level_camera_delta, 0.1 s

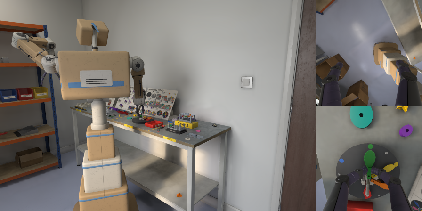R -174 450 1866, 0 100 0, 67 0 74, 5, tips 0 -11 145, 0 11 146. L -844 122 1623, 0 100 0, 96 0 27, 126, tips 0 75 146, 0 -74 147. Base. Camera 501, 0 19 98, 100 1 0

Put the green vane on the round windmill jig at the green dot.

R499502499500500500495t500509496i500487494 L500500500 B500500500
